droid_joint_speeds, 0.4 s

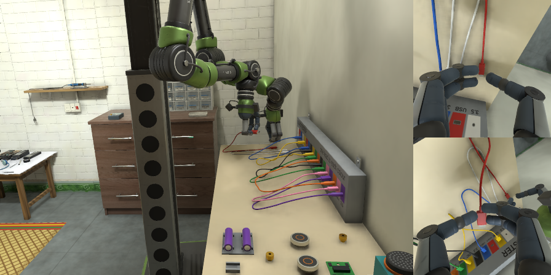R joints -43 -24 112 -7 -104 -16, 261 -58 902, 24 31 -92, 46 80 39, 9, tips 0 -16 127, 12 8 130, -12 13 130. L joints -41 3 74 -28 -106 -45, 363 45 834, 0 1 -100, -9 100 1, 11, tips 0 15 129, 12 -13 130, -12 -14 130. Torso joints 801. Base. Camera 52 -1227 1225, 3 96 -27, 100 -4 -5

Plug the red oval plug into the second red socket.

[0.00, 0.00, 0.00, 0.00, 0.00, 0.00, 1.00, 0.000, 0.000, 0.000, 0.000, 0.000, 0.000, 0.000, 0.000, 0.000, -0.01, 0.07, -0.28, 0.03, 0.19, 0.10, 0.91, 0.000, 0.000, 0.000, 0.000, 0.000, 0.000, 0.000, 0.000, 0.000, 0.000, 0.000, 0.000, 0.000]
